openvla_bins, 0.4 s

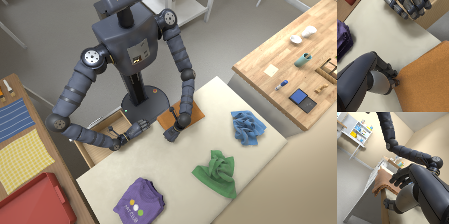R -158 81 1048, 53 -14 84, 56 -68 -47, 40, tips 15 19 124, 21 74 126, 4 74 125, -12 75 121, -27 77 110. L 15 149 1046, 11 30 95, 82 -57 8, 0, tips 16 -38 124, 22 -49 125, 5 -46 125, -13 -47 122, -28 -49 110. Base. Camera 1839, 2 -38 -92

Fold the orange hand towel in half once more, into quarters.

128 128 128 128 128 128 107 128 128 128 128 128 128 128 128 128 128 128 128 128 128 128 128 127 120 118 114 132 0 128 128 128 128 128 128 128 128 128 128 128 128 128 128 128 128 128 128
